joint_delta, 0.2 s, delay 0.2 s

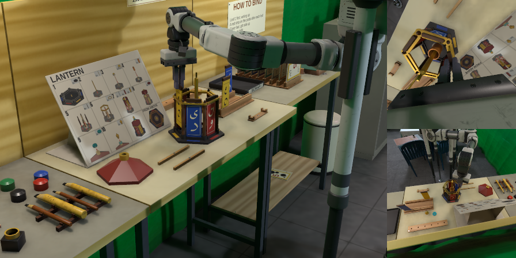R joints -84 96 85 90 -96 -95 3, 673 344 189, 0 0 -100, 17 99 0, 7. Torso joints 674. Base. Camera -686 1158 677, 78 -50 -38, -54 -84 0

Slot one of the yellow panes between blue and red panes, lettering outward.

R498482511508518512497493 B500500500
